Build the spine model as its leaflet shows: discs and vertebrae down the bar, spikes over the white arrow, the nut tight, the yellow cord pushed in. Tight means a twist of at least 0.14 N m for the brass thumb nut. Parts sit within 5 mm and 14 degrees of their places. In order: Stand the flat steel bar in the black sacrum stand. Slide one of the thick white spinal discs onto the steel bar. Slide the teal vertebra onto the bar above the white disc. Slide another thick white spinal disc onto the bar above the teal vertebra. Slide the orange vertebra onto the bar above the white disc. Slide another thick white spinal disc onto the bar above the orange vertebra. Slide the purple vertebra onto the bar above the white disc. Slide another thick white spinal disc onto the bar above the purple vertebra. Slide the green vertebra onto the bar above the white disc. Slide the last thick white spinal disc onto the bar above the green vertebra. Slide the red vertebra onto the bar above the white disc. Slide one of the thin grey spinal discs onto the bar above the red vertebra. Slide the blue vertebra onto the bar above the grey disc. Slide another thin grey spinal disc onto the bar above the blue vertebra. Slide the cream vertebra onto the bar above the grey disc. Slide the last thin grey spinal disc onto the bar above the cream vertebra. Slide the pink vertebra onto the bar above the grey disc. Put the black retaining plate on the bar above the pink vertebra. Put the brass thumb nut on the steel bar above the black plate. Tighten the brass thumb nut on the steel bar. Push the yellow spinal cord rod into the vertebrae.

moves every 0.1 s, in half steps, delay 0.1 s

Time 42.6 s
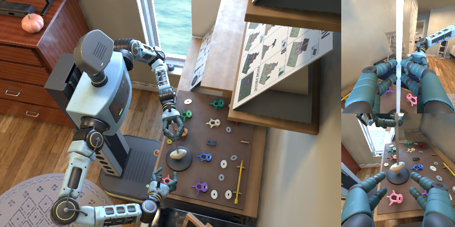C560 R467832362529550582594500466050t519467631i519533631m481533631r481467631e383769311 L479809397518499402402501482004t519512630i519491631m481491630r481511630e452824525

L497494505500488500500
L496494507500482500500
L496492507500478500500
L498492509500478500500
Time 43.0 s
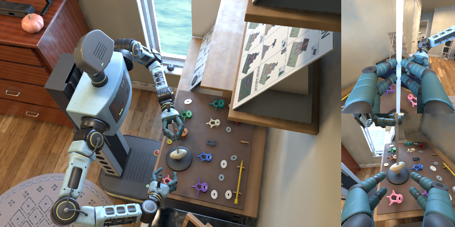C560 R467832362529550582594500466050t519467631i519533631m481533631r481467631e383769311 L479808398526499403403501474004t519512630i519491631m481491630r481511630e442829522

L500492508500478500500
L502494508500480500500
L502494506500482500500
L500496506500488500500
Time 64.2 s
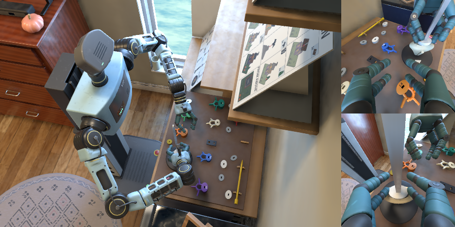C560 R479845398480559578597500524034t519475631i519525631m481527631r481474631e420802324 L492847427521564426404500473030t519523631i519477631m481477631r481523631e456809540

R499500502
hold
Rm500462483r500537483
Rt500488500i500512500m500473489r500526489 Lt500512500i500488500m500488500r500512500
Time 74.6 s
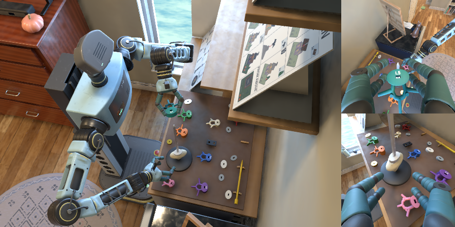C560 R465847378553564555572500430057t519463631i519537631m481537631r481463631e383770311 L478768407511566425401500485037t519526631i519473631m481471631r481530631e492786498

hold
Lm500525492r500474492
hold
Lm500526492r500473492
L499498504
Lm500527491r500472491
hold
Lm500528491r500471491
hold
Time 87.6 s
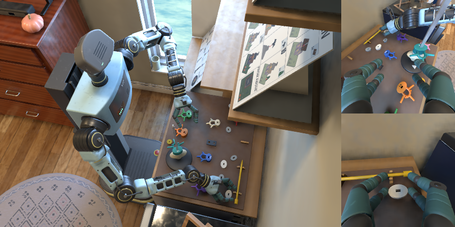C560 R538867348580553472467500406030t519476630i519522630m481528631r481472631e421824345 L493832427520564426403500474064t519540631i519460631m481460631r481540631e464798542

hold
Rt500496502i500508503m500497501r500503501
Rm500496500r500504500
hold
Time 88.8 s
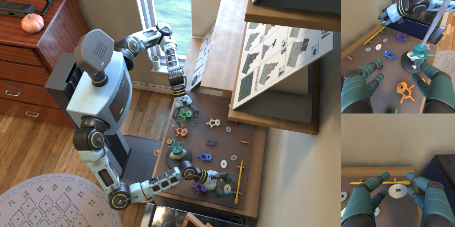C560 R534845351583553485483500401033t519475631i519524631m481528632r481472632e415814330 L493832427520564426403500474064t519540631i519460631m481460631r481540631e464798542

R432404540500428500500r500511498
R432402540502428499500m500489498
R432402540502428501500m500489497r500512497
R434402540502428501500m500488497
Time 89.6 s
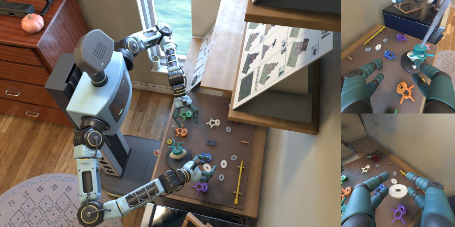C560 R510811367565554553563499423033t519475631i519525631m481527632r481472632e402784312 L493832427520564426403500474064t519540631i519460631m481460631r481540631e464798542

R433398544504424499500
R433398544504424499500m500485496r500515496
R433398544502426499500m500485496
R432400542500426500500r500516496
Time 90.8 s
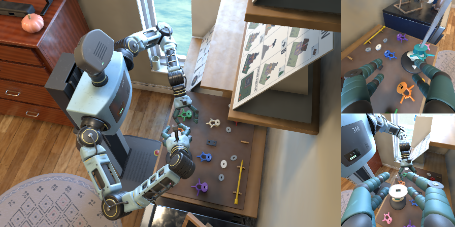C560 R481771385487553584599500515033t519475631i519525631m481527631r481473631e427783319 L493832427520564426403500474064t519540631i519460631m481460631r481540631e464798542

Rm500480494r500520494
hold
R496500509r500521494
R493502522500498500500m500479494
R488504540500496500500
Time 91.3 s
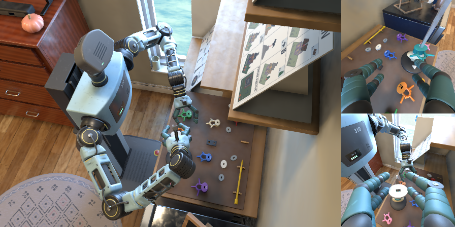C560 R481771386487553584599500515033t519475631i519525631m481527631r481473631e427783319 L493832427520564426403500474064t519540631i519460631m481460631r481540631e464798542

R484506558500494500500m500478493r500522493e515502509
R485506562
R487506553500496500500m500477493r500523493
R490504534
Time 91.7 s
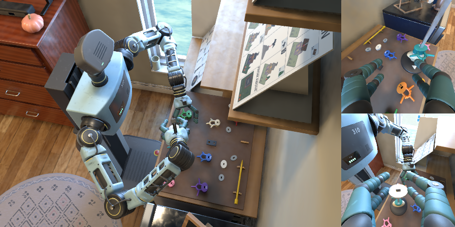C560 R479772395485553583598500518033t519475631i519525631m481527631r481473631e430783320 L493832427520564426403500474064t519540631i519460631m481460631r481540631e464798542

R492500517
R495500505m500476493r500524493
Rm500476492r500524492
Rm500475492r500525492
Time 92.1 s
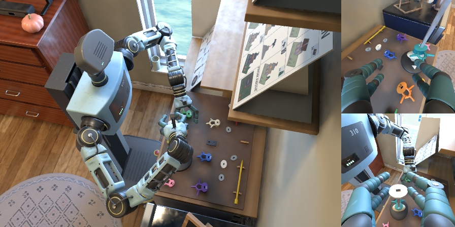C560 R478772398484553583598500519033t519475631i519525631m481527631r481473631e430784321 L493832427520564426403500474064t519540631i519460631m481460631r481540631e464798542

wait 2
R498500501m500474492
R498502501m500474491r500526491
R498504501m500473491
R498506501r500527491
hold
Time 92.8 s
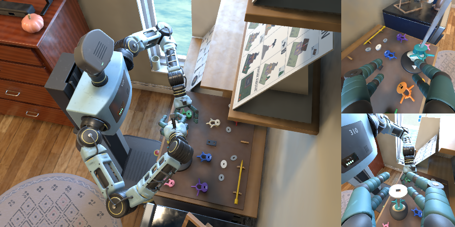C560 R478773398484553583598500519033t519475631i519525631m481527631r481473631e430784321 L493832427520564426403500474064t519540631i519460631m481460631r481540631e464798542

R498504501m500472491
R498504501m500472490r500528490
R498506501
Rm500471490r500529490
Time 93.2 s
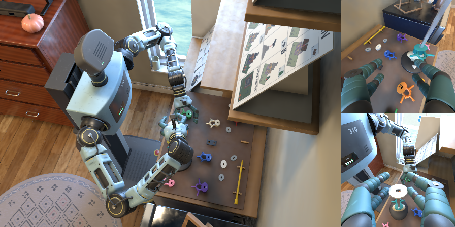C560 R478774398484553583598500519033t519475631i519525631m481527631r481473631e430784321 L493832427520564426403500474064t519540631i519460631m481460631r481540631e464798542

R498504501
R498504501
R498506501m500470489r500530489
R496510501
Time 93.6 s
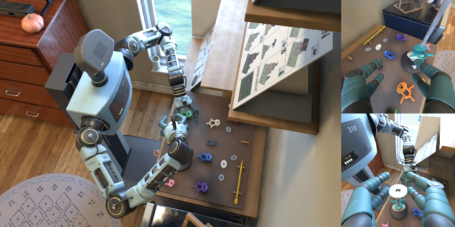C560 R478775398484553583598500519033t519475631i519525631m481527631r481473631e430785321 L493832427520564426403500474064t519540631i519460631m481460631r481540631e464798542

R496512501
R496512501r500531489
R498510501m500469488r500531488
R498512501r500532488
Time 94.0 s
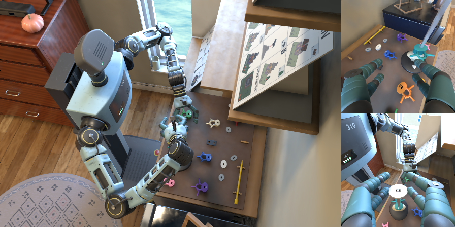C560 R478777398484553583598500519033t519475631i519525631m481527631r481473631e429786320 L493832427520564426403500474064t519540631i519460631m481460631r481540631e464798542

R498512501
R498512501m500468488
R498510501
Rm500468487r500533487
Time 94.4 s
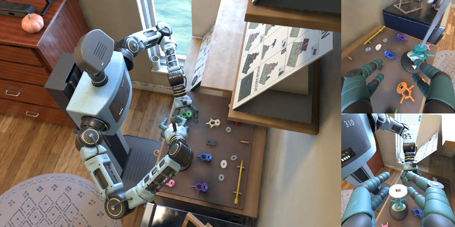C560 R478779398484553583598500519033t519475631i519525631m481527631r481473631e428787320 L493832427520564426403500474064t519540631i519460631m481460631r481540631e464798542

R498504501m500467487
hold
Rr500534487
Rm500467486r500534486
Rm500466486
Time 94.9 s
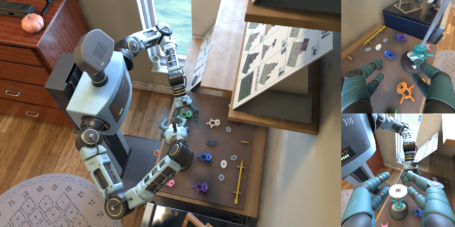C560 R478780398484553583598500519033t519475631i519525631m481527631r481473631e428787320 L493832427520564426403500474064t519540631i519460631m481460631r481540631e464798542

Rr500535486
R496512501
R498534501m500465485r500535485
R498568499
R499604498r500536485
R499630498m500464485
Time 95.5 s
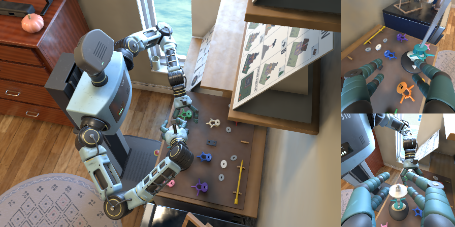C560 R478788398484553583598500519033t519475631i519525631m481527631r481473631e424791320 L493832427520564426403500474064t519540631i519460631m481460631r481540631e464798542

R500644500r500536485e465540501
R498650501m500464484r500536484
R498652501r500537484
R498640499m500463484
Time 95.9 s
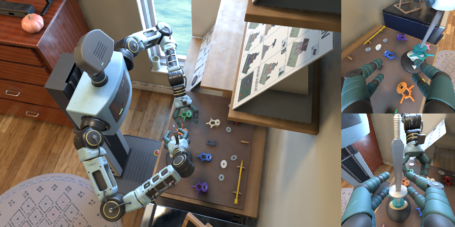C560 R479814398484552584598500519033t519475631i519525631m481527631r481473631e419799321 L493832427520564426403500474064t519540631i519460631m481460631r481540631e464798542

R498618499498500499500
R498586501m500463483r500538483
R498554501
R498526501m500462483
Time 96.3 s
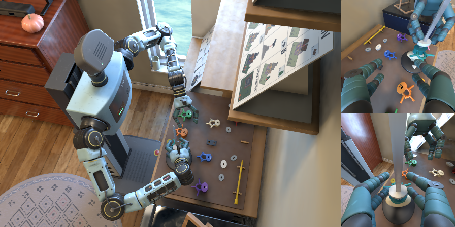C560 R479834398483552584598500520033t519475631i519525631m481527631r481473631e417804323 L493832427520564426403500474064t519540631i519460631m481460631r481540631e464798542

hold
R498502501m500462482r500539482
Rm500461482
hold
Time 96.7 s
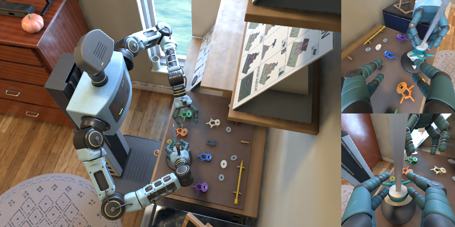C560 R479836398484553583598500519033t519475631i519525631m481527631r481473631e417804323 L493832427520564426403500474064t519540631i519460631m481460631r481540631e464798542

hold
Rt500488500i500512500m500471488r500529488 Lt500498500i500503500m500503500r500497500
Rt500487500i500513500m500474489r500527489 Lt500494500i500508500m500508500r500491500
Rm500475489r500525489 Lt500498500i500502500m500502500r500498500
Rm500477490r500523490 Lt500495500i500508500m500508500r500492500
Rm500479491r500521491 Lt500499500i500499500m500499500r500501500
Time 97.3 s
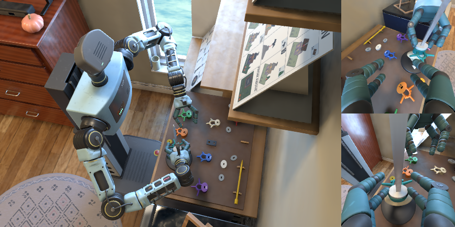C560 R479836398484553583598500519056t519463631i519536631m481527631r481473631e417804323 L493832427520564426403500474056t519537631i519464631m481465631r481535631e464798542

Rm500480492r500519492
Rm500482494r500518494 Lt500501500r500503500
Rm500484495r500516495
Rm500486496r500515496
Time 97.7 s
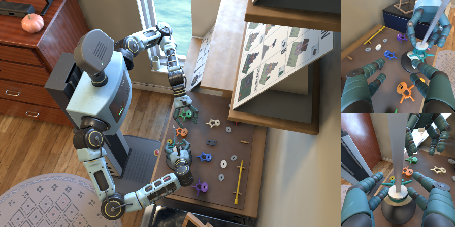C560 R479836398484553583598500519058t519463631i519537631m481527630r481473630e417804323 L493832427520564426403500474055t519536631i519464631m481464631r481536631e464798542

Rm500488497r500513496
Rm500489498r500511497
Rm500491498r500509498
Rm500493499r500508499
Rm500494499r500506499
Rm500496500r500504500
Rm500498500r500502500
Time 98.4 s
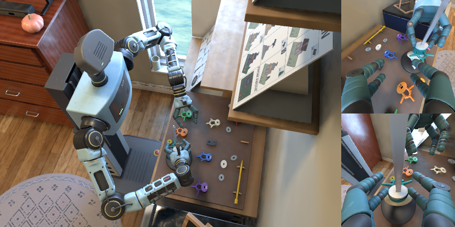C560 R479836398484553583598500519058t519463631i519537631m481529630r481471630e417804323 L493832427520564426403500474055t519536631i519464631m481464631r481536631e464798542

Rm500499500r500501500
Rm500501500r500499500
Rm500502501r500498501
Rm500503501r500496501
Rm500505501r500495501
Rm500506500r500494500
Rr500495500
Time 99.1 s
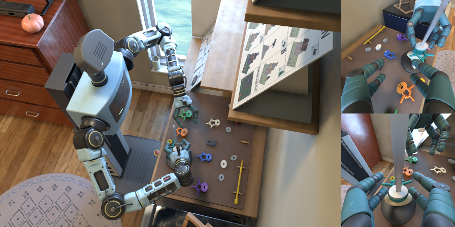C560 R479836398484553583598500519058t519463631i519537631m481532631r481468631e417804323 L493832427520564426403500474055t519536631i519464631m481464631r481536631e464798542

Rm500504500r500496500
R501492489 L497508503500494500500
R505482470 L493522504500486500500
R506470445500504500500 L487542505502474499500
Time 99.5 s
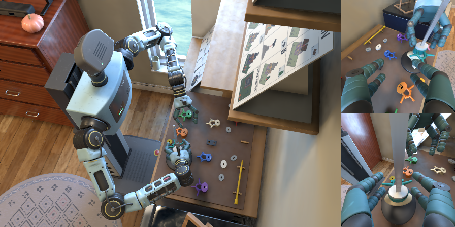C560 R479835397484553583598500519058t519463631i519537631m481537631r481463631e416804323 L493833427521564426404500472056t519536631i519464631m481464631r481536631e463799542

R504462427498510501500 L484562508502460499500
R495474435496526501500 L482576509502452499500
R479502468494544502500e424458462 L480578511502448499500
R467530492492560502500e403446461 L482568511502454499500
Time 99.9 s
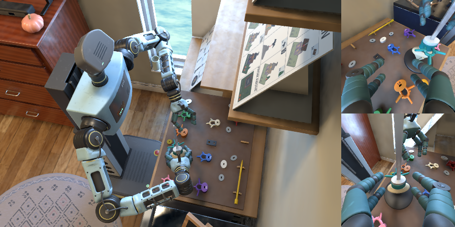C560 R480830386492554584600500509058t519463631i519537631m481537631r481463631e408798317 L491844428537565434413500451056t519536631i519464631m481464631r481536631e455810540

R455542493491566504500 L484552508500464500500
R450544474491568504500 L489534507500476500500
R443544449490570503500 L495518503
R438544429492568502500
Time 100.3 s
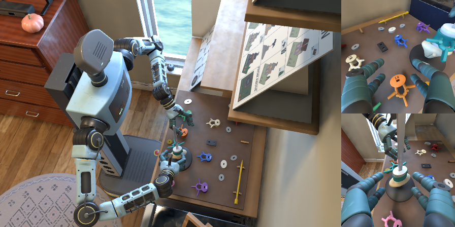C560 R473838382524559577595502469059t519462631i519537631m481537631r481463631e390782311 L488853430550565443425500434056t519536631i519464631m481464631r481536631e449816537

R437542417492564502500
R445536417490554503500
R457528429490542503500
R471518452494526502500
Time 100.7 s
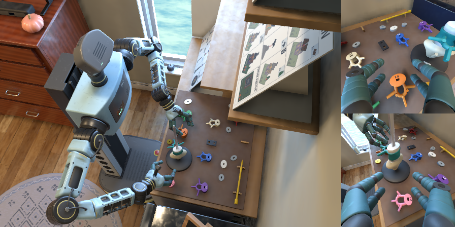C560 R464845368549563560577500436059t519462631i519537631m481537631r481463631e381761312 L489853430550565444425500433056t519536631i519464631m481464631r481536631e449817536

R484508477499514502500
hold
R498500501
hold
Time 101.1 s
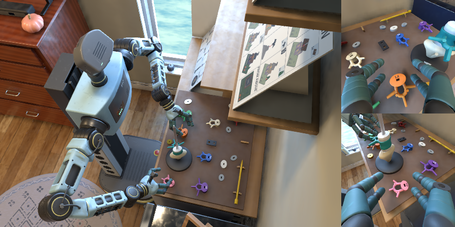C560 R461847363554564555571500430059t519462631i519537631m481537631r481463631e379760313 L489853430550565444425500433056t519536631i519464631m481464631r481536631e449817536

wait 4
R499498502
hold
hold
L498518501
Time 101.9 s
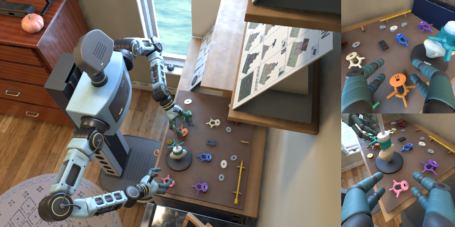C560 R461847363554564555571501430059t519462631i519537631m481537631r481463631e379760313 L489853430550565444425500433056t519536631i519464631m481464631r481536631e449817536

L498538501e495506497
L498550501e493508496
L498548501
L499538502
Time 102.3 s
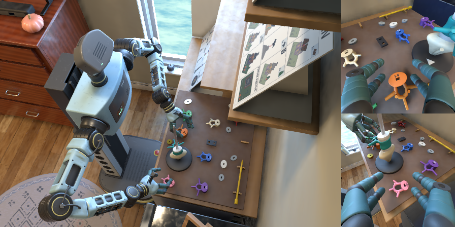C560 R461847363554564555571501430059t519462631i519537631m481537631r481463631e379760313 L489861430550565444425500433056t519536631i519464631m481464631r481536631e448818536

L499528502
L497516503
hold
hold
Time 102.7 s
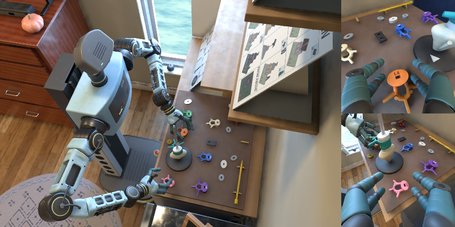C560 R461847363554564555571501430059t519462631i519537631m481537631r481463631e379760313 L489865430550565444425500433056t519536631i519464631m481464631r481536631e446819535

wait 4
L501498502
hold
hold
hold
Lt500494500i500506500m500506500r500494500
Lt500499500i500502500m500502500r500498500
Lt500495499i500508499m500508499r500492499
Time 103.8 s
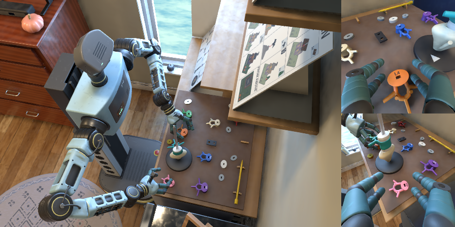C560 R461847363554564555571501430059t519462631i519537631m481537631r481463631e379760313 L489865430550565444425500433052t519534631i519466631m481466631r481534631e447819535

Lt500495500i500505500m500505500r500495500
Lt500495500i500505500m500505500r500495500
Lt500496500i500505500m500504500r500496500
Lt500496500i500505500m500500501r500501500
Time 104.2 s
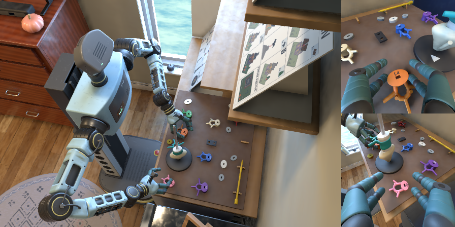C560 R461847363554564555571500430059t519462631i519537631m481537631r481463631e379760313 L489865430550565444425500433041t519529631i519471631m481471631r481529631e447819535

Lt500498500i500503500m500503500r500497500
Lt500496499i500507498m500509498r500491498
Lt500494498i500510497m500514496r500486497
Li500510497r500486497
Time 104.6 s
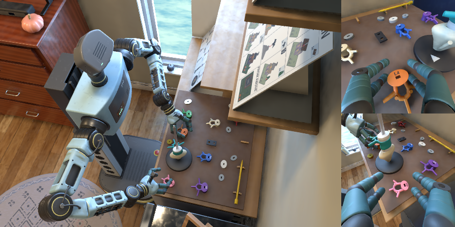C560 R461847363554564555571501430059t519462631i519537631m481537631r481463631e379760313 L489865430550566444425500433032t519525630i519477630m481472631r481528631e447819535

Lt500496499m500513497
hold
Li500501500
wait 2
L498494501t500504502i500491503m500503500r500496500
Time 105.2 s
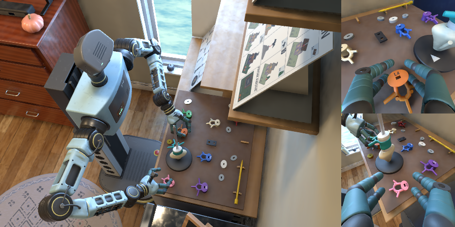C560 R461847363554564555571501430059t519462631i519537631m481537631r481463631e379760313 L489865430550565444425500433019t519520629i519485628m481473631r481528631e447819535

L496474501r500495500
L498448501t500504502m500505501r500494500
L498420499500506500500r500493500
L496400493500516500500m500506500e544468511
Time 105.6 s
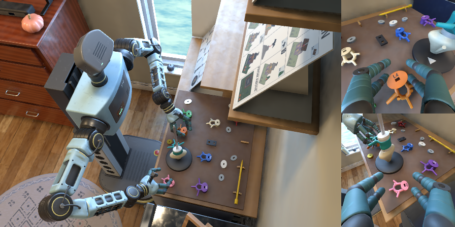C560 R461847363554564555571501430059t519462631i519537631m481537631r481463631e379760313 L489857430550566443425500434031t519524631i519477631m481472632r481527632e448817536

L494402483500536500500m500507499r500493499
L489414474500554500500
L488422468500564500500m500508498r500492498
L487420464500568500500
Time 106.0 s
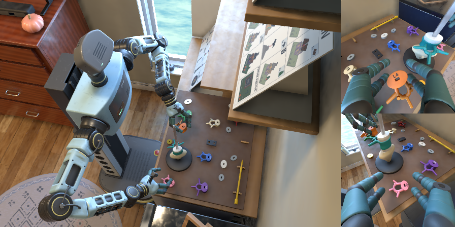C560 R461847364554564555571500430059t519462631i519537631m481537631r481463631e379760313 L487841425533566432410500457032t519524631i519476631m481473632r481527632e459809538

L488408464498570501500m500509498
L488394464498568501500m500509498r500491498
L488374464498552501500m500510498
L487358464498534501500m500510497e566458454
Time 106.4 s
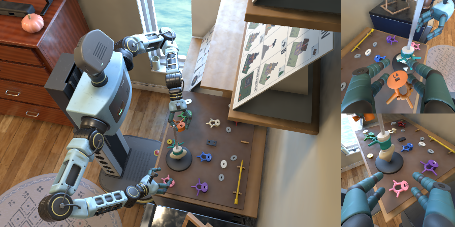C560 R461847364554564555571500430059t519462631i519537631m481537631r481463631e379760313 L484824419505566425400501494032t519524631i519476631m481473632r481527632e471800535

L487350466498520501500r500490497e566456446
L488348468498514501500m500511497r500489497
L489348472498512501500
L489348474498510501500m500511497r500488497
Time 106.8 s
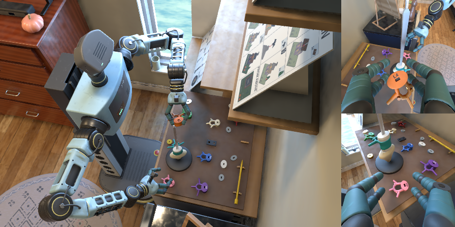C560 R461847364554564555571500430059t519462631i519537631m481537631r481463631e379760313 L482797413497566425400500505032t519524631i519476631m481478631r481523631e483791524

L490356476500510500500m500504499r500496499
L490368478500508500500m500495501r500504501
L492396484500506500500m500493502r500507502
L493426487498504501500
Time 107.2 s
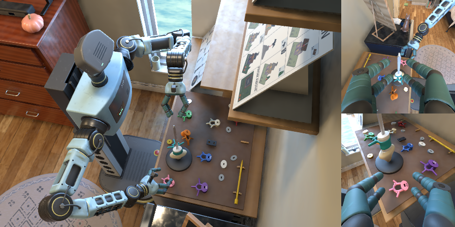C560 R461847363554564555571500430059t519462631i519537631m481537631r481463631e379760313 L481774408493566425400500510032t519524631i519476631m481479630r481520630e491780512

L495458495r500504501
hold
L499494502
hold
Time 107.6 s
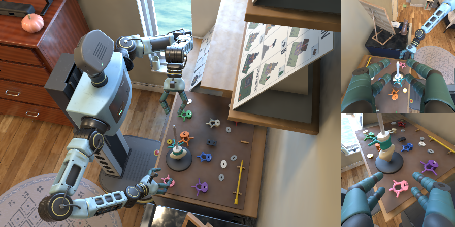C560 R461847364554564555571500430059t519462631i519537631m481537631r481463631e379760313 L480768407492566425401500511032t519524631i519476631m481476631r481524631e492778510

hold
R497498503 L499498502
R497488503e496494501 L499490502e499488502
R499472502e498478501 L499472502e499470502
R499454502e498460501 L497454503e501454502
